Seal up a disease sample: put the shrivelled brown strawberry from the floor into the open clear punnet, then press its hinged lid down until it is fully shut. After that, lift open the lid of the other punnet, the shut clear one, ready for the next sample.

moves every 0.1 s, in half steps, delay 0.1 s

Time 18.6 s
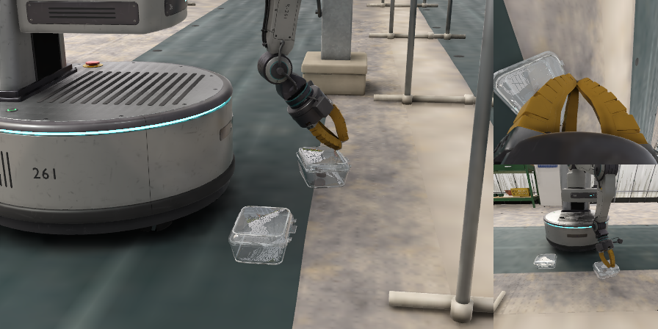C520 R553624629563576515577436498001e516512621

R493492410510530498500
R493492400509534496540
R491494396509536496540
R490494394510536498540
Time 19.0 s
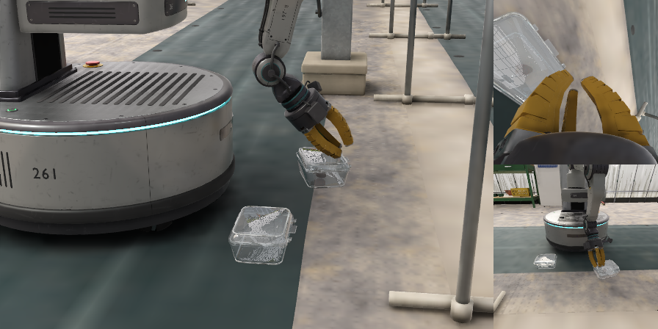C520 R552622610567574504573436476022e519511610

R490494394509536500540
R492494393509536500540
R490496394509536500540
R488496395508536503540
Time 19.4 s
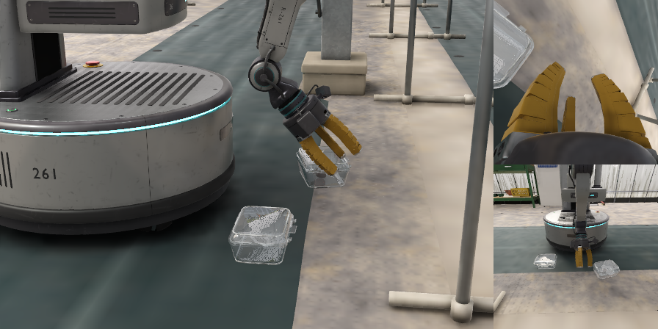C520 R550621588567574491563438453056e519510594

R489496397510534506536
R492496398511534508531
R490496399511534510500
R489498401512532512500
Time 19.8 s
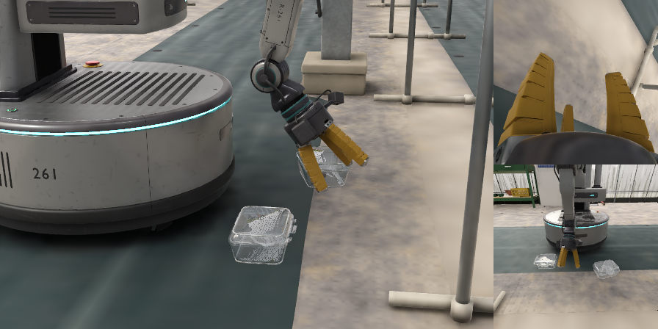C520 R548620566559578481551445433090e516507578

R488498404513532514500
R488500404513532514500
R489498406513530514500
R488500408514530516500
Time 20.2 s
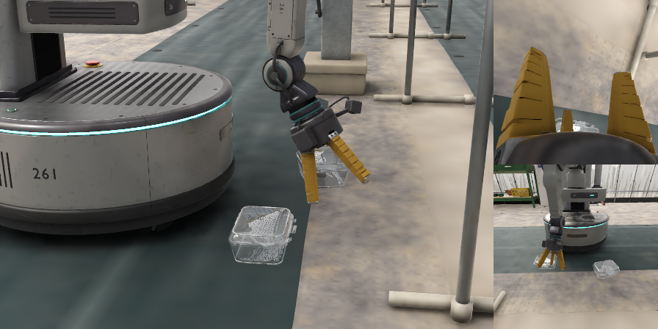C520 R546620546546586476537457417100e512502565

R490498418513526514500
R491498434510520511500
R493498461504512505500
R496500486501504502500
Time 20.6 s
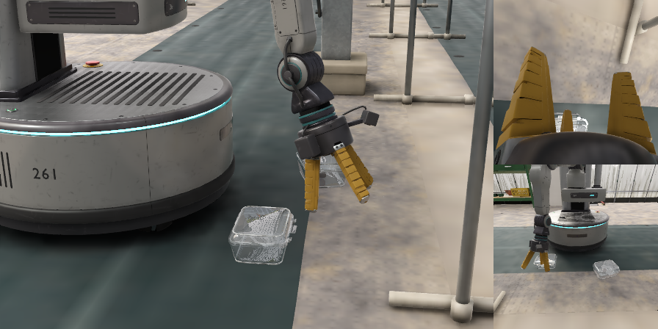C520 R544620530534591477525468409100e507501556

hold
hold
R493544503498498501500
R486582504
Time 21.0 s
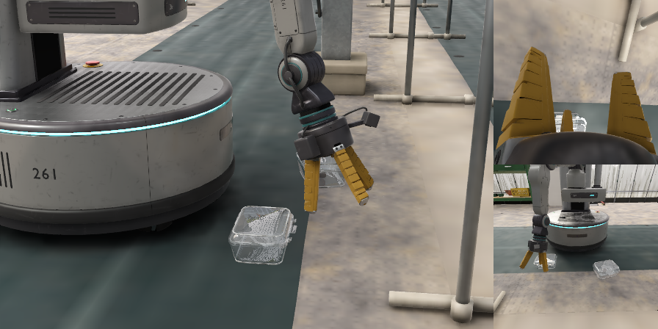C520 R544620529534591477525468409100e506501555

R485582505498498501500
R490554502
R488530503
R486512502
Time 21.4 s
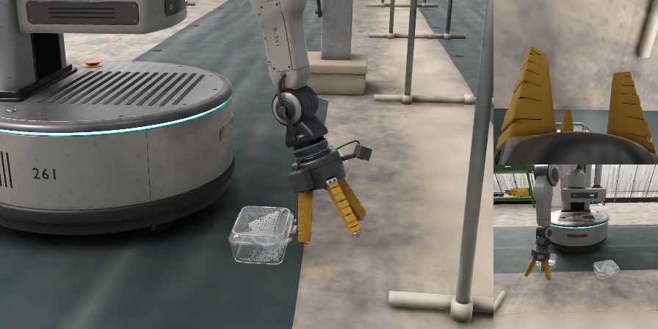C520 R541636530533591477526468409100e503516556

R486492502
R484476503
R479468503502500504500
R476470505503500507500
